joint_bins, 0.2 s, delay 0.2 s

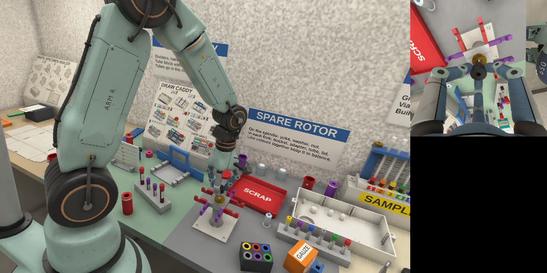R joints 28 12 127 3 37 -161, 326 -175 1003, 0 0 -100, -65 76 0, 26, tips 0 -21 146, 18 11 146, -18 10 146. Torso joints 311. Base. Camera -235 -369 1474, 81 38 -44, 46 -89 8

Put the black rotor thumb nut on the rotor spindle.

128 128 128 128 128 126 20 128 128 128 128 128 128 128 128 128 128 128 128 128
